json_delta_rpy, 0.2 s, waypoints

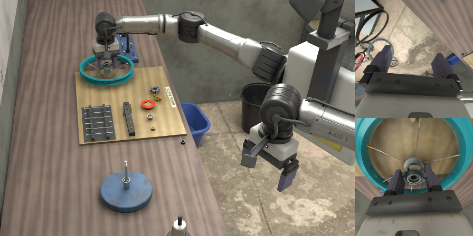R 320 -807 908, 0 -1 -100, 94 -33 0, 48. L 500 136 1140, 0 0 -100, 0 -100 0, 94. Base. Camera 1157 561 1830, -54 -60 -60, -77 64 5

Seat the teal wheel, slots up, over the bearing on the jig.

{"right": {"position": {"x": 0.0, "y": 0.0, "z": 17.0}, "grip": 0.41}, "left": {"position": {"x": 0.1, "y": -0.2, "z": 0.1}}}
